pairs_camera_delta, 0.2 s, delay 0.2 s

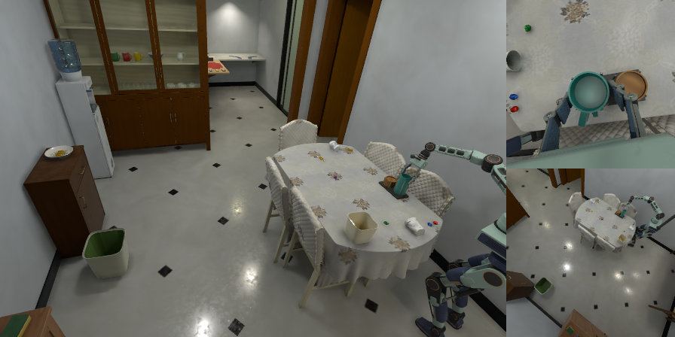R 1153 77 2026, -45 82 35, -38 -52 76, 79. Base. Camera 2031, 6 -83 -55

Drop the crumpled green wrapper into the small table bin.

position x=+1 y=-12 z=-8 rotation rx=+0.1 ry=+0.0 rz=+0.0 grip=+3 | base forward=+0 left=+0 turn_left=+0.0
